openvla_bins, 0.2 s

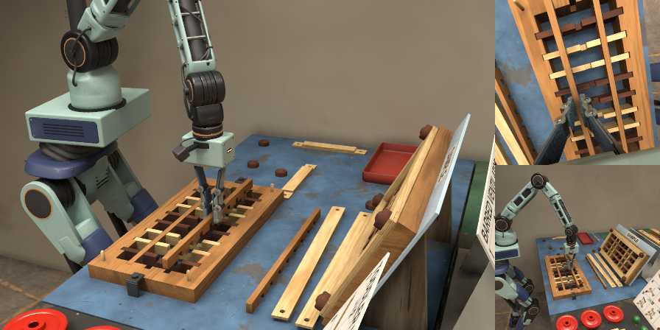R -76 104 1299, 3 92 38, -91 -13 39, 11. Base. Camera 658, -3 -92 -38

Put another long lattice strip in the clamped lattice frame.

128 131 129 128 128 128 1 128 128 128
